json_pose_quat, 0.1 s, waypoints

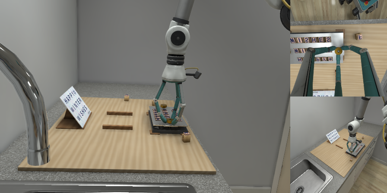R 185 -526 58, 0 0 -100, 92 40 0, 21, tips 0 -17 199, 14 8 199, -16 8 199. Base. Camera 795 82 360, -61 -76 -25, -79 61 5
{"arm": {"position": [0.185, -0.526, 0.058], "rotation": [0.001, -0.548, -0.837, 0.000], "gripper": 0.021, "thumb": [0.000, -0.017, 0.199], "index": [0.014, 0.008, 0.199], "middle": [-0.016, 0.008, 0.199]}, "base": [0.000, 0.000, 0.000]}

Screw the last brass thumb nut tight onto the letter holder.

{"arm": {"position": [0.186, -0.527, 0.059], "rotation": [0.000, -0.836, -0.549, -0.002], "gripper": 0.006, "thumb": [0.000, -0.003, 0.194], "index": [-0.005, 0.002, 0.193], "middle": [0.004, -0.003, 0.192]}, "base": [0.000, 0.000, 0.001]}
